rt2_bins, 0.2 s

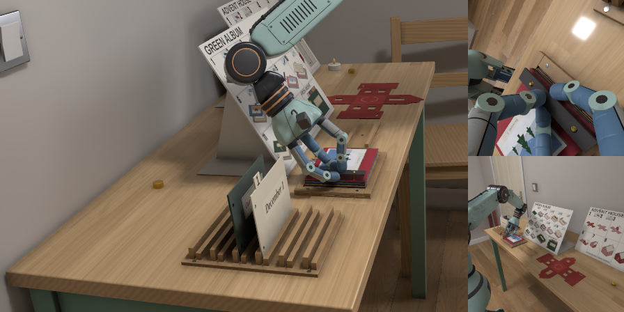R 366 383 40, -61 -1 -79, 79 3 -61, 10, tips 0 -9 143, 15 5 145, -14 4 145. Base. Camera 107 1459 503, 36 -86 -35, -93 -35 -11

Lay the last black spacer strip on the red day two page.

0 128 128 126 128 128 128 255 128 128 128 128 128 128 128 129 128 128 128 128
